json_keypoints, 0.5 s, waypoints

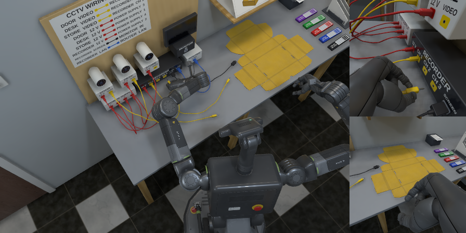R 462 -296 1056, 12 46 -88, 97 -25 0, 14, tips 15 26 125, 15 67 125, 6 43 74, -10 40 66, -21 39 60. L 680 286 840, 61 36 -71, 51 -86 -1, 1, tips 16 -35 124, 16 -57 125, 6 -45 63, -10 -43 56, -22 -42 51. Base. Camera -243 272 2246, 45 0 -89, -6 -100 -3
{"right": {"points": [448.1, -350.4, 1162.1, 445.7, -291.5, 1056.2, 478.4, -299.8, 1056.2], "thumb": [14.5, 26.4, 124.5], "index": [15.2, 67.3, 125.2], "middle": [6.1, 43.0, 73.7], "ring": [-10.0, 40.2, 66.2], "little": [-21.2, 38.8, 59.6]}, "left": {"points": [607.5, 242.8, 924.6, 685.8, 277.2, 839.8, 675.1, 295.3, 839.9], "thumb": [16.3, -35.0, 124.0], "index": [16.0, -57.2, 125.0], "middle": [6.5, -45.0, 62.7], "ring": [-9.7, -42.8, 55.7], "little": [-22.1, -42.2, 50.6]}, "base": [0.0, 0.0, 0.000]}

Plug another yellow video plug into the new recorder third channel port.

{"right": {"points": [448.3, -350.9, 1162.0, 445.9, -292.0, 1056.1, 478.5, -300.3, 1056.0], "thumb": [14.5, 25.8, 124.1], "index": [15.1, 66.8, 125.1], "middle": [5.7, 43.5, 73.7], "ring": [-10.0, 40.3, 65.8], "little": [-20.9, 38.8, 59.6]}, "left": {"points": [610.9, 244.5, 924.5, 689.0, 279.3, 839.7, 678.9, 296.6, 839.9], "thumb": [17.3, -44.0, 121.2], "index": [17.1, -48.1, 121.9], "middle": [6.4, -45.1, 62.7], "ring": [-9.8, -43.0, 55.7], "little": [-21.8, -42.2, 50.5]}, "base": [0.0, -0.1, 0.000]}
